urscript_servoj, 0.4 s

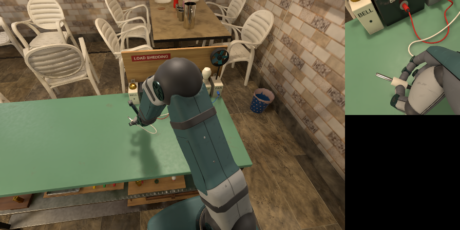R joints -18 36 115 -6 90, 600 207 75, 25 71 -66, 56 -66 -50, 2, tips 18 34 106, 21 57 107, 7 45 63. Torso joints 600. Base. Head -15 49. Camera 15 153 769, 64 -17 -75, -26 -97 0
servoj([-0.3075, 0.6332, 2.0106, -0.0994, 1.5787])
rq_move(250)
set_thumb([0.018, 0.034, 0.106])
set_index([0.021, 0.057, 0.107])
set_middle([0.007, 0.045, 0.063])
set_torso([0.600])
set_base([0.000, 0.000, 0.0000])
set_head([-0.2628, 0.8484])

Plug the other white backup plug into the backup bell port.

servoj([-0.2894, 0.7183, 1.7766, 0.1528, 1.9455])
rq_move(255)
set_thumb([0.019, 0.047, 0.100])
set_index([0.021, 0.045, 0.100])
set_base([0.000, 0.000, -0.0001])
